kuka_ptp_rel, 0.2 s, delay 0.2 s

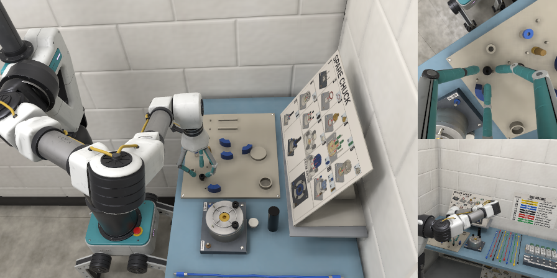R joints 103 38 -120 131 82 -68 63, 432 -95 48, 0 0 -100, 88 48 0, 35, tips 0 -23 199, 21 12 199, -20 12 199. Torso joints 410. Base. Camera 591 -821 1073, -10 64 -76, 99 5 -9

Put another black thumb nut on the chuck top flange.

PTP_REL {A1 -0.64, A2 -0.15, A3 -0.24, A4 -0.20, A5 -0.79, A6 0.21, A7 0.27}
GRIP(34.5)
